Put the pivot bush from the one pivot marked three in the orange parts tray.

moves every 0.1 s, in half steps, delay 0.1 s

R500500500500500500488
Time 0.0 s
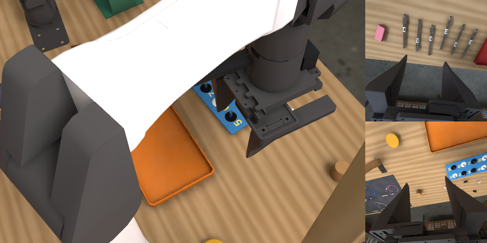C559 R510625318499600500463500593075 L495640445500600499463501593075

R501506515
R504516540500502498484
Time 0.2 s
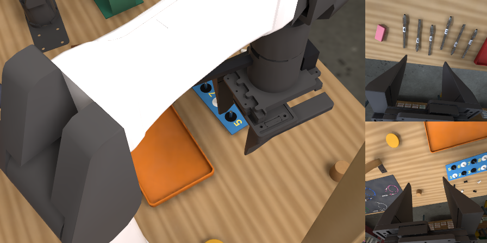C559 R510625318499600500463500593063 L495640445500600499463501593075

R506530571502504500500
R507542597504504501488
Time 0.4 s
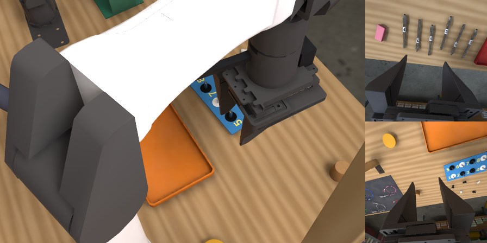C559 R509627322498600500463500593050 L495640445500600499463501593075

R506546611504504501500
R501544616504504499488
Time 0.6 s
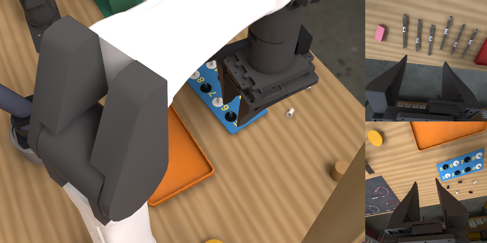C559 R510633334498600500465499594038 L495640445500600499463501593075

R498546614502504498500
R494550611502504500500
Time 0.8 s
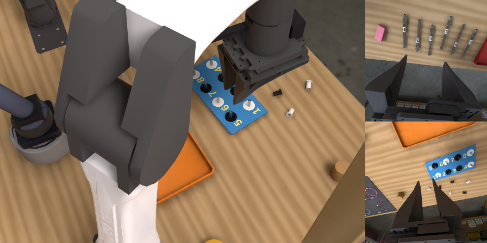C559 R510636342498600501466499594026 L495640445500600499463501593075

R496554603502504502500
R499554598502504500500
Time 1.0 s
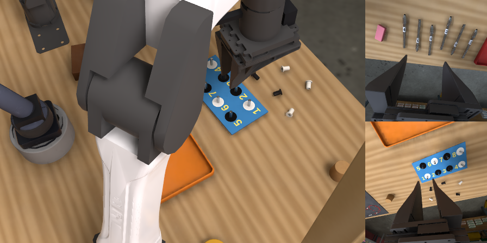C559 R509641352498600501467499594026 L495640445500600499463501593075

R500552584
R498542561502502500500
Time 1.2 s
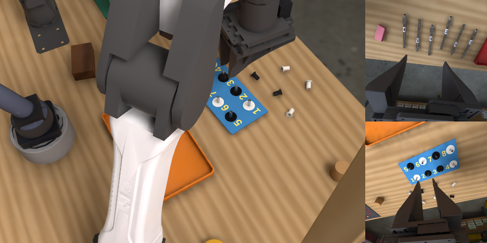C559 R510646361498600501468498595026 L495640445500600499463501593075

R498530538
hold
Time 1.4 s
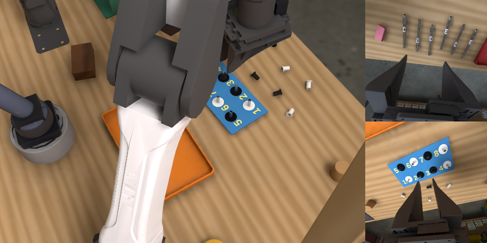C559 R509649365498600501468498595026 L495640445500600499463501593075

hold
hold
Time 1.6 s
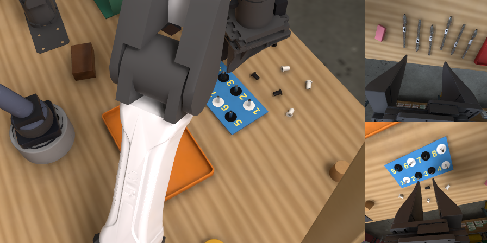C559 R509650365497600501468499595026 L495640445500600499463501593075

R496526520500500500500
R493548525
R493560523
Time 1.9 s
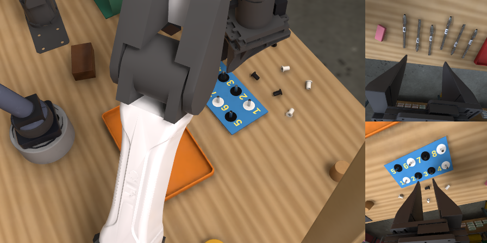C559 R509651366497600500468499595026 L495640445500600499463501593075

R495558513500502502500
R495552505
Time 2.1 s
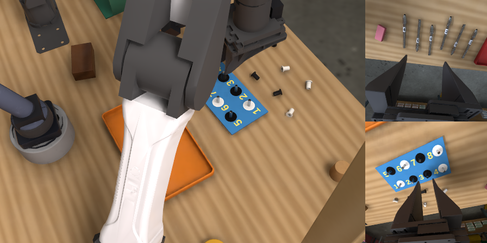C559 R509656368498600501468498595026 L495640445500600499463501593075

R494544501
hold
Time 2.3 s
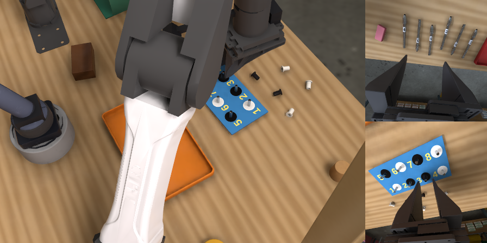C559 R509659369498600501468498595026 L495640445500600499463501593075

R494520499
hold
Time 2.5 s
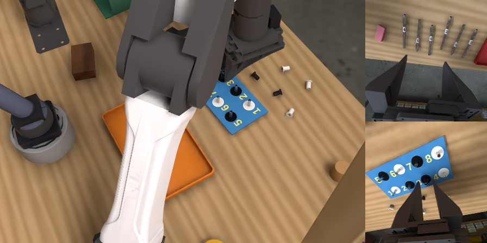C559 R509661369498600501468498595026 L495640445500600499463501593075

hold
R494516499498500502480
hold
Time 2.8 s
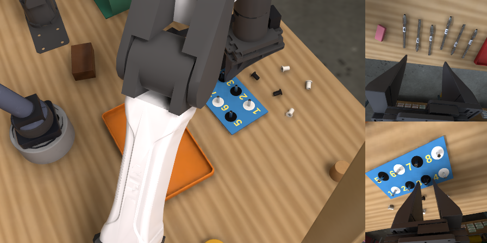C559 R509661369498600501468498595026 L495640445500600499463501593075

hold
hold
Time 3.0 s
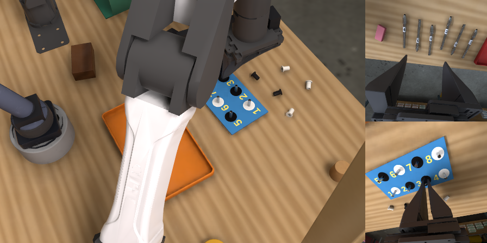C559 R509661369498600501468498595007 L495640445500600499463501593075

R496502501
R496482501500502500497
R497466504502502500504
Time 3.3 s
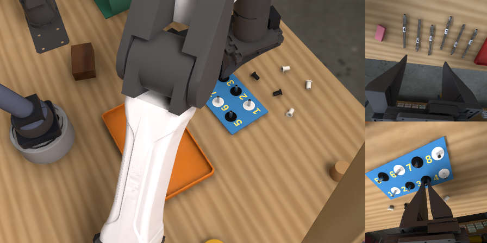C559 R508661369498600501468499595007 L495640445500600499463501593075

R497458505
R495452505
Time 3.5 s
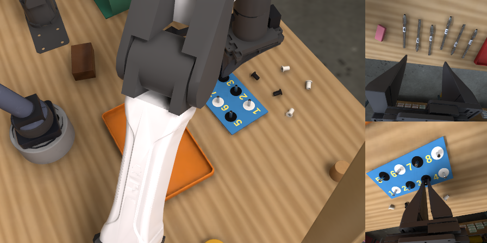C559 R508659369497600500468499595007 L495640445500600499463501593075

R497452505504500499500
R497458505
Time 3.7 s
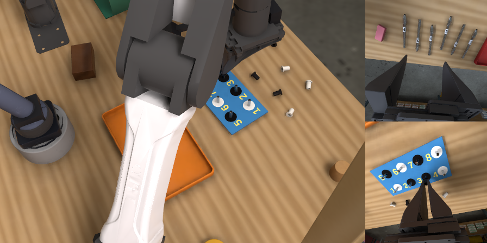C559 R508657369497600500468499595007 L495640445500600499463501593075

hold
hold
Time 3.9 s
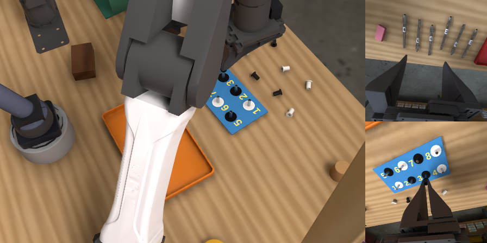C559 R508655369497600500468499595007 L495640445500600499463501593075

hold
R483488495
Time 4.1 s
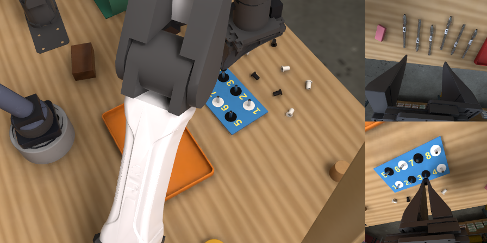C559 R508655369497600500468499595007 L495640445500600499463501593075

R465496481
R440496464
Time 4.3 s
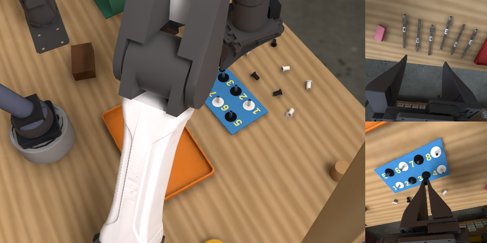C559 R506655367497600501468498595007 L495640445500600499463501593075

R424492452
R415492444502502500500
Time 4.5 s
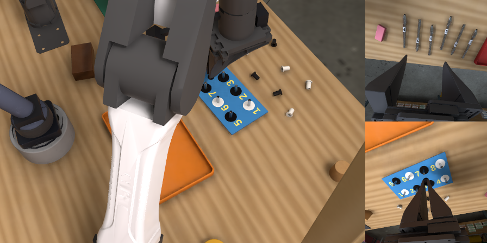C559 R498655362497600501468498595007 L495640445500600499463501593075

R414494438
R418496439
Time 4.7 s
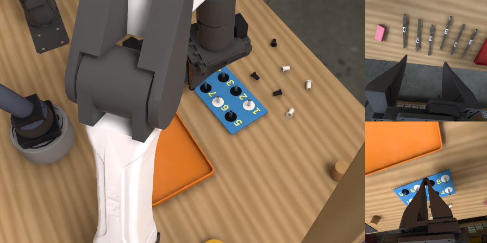C559 R490655356497600500468499595007 L495640445500600499463501593075

R420498439
R434512452
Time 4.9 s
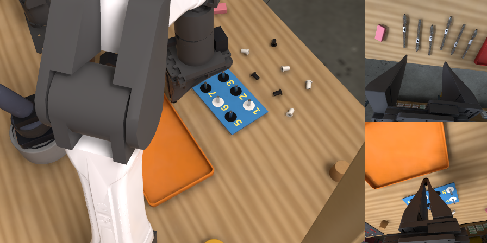C559 R484655352497600500468499595007 L495640445500600499463501593075

R452528464
R472538478500500500500
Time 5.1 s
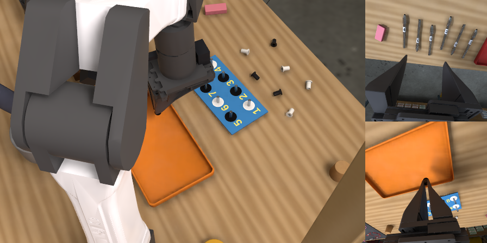C559 R478656347497600500468499595007 L495640445500600499463501593075

R484538487498500500500
R493530496
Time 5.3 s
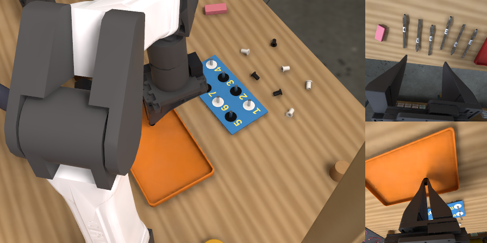C559 R476660345497600500468499595007 L495640445500600499463501593075

R496524499
hold
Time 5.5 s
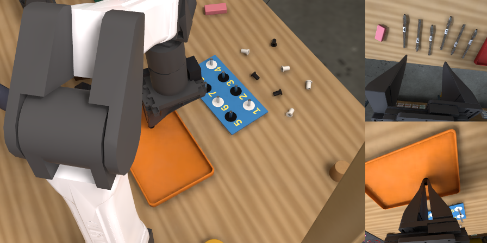C559 R475662345497600500468499595007 L495640445500600499463501593075

R498516498
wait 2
R498516498498502502519
hold
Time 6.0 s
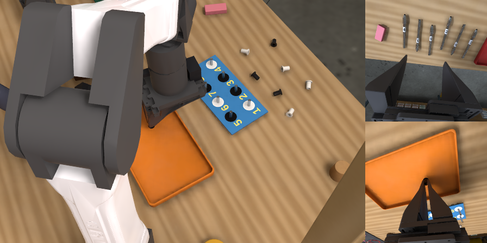C559 R476662345497600500468499595011 L495640445500600499463501593075

hold
hold
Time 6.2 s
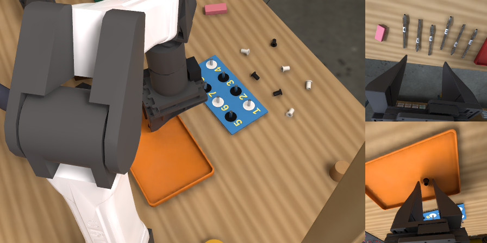C559 R475662345497600500468499595026 L495640445500600499463501593075

R498500500
R498474500500502500500
R498444502502502498516
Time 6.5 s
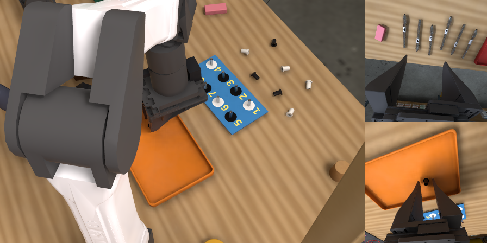C559 R475662344497600499468500595026 L495640445500600499463501593075

R498420508
R500410510508500500533
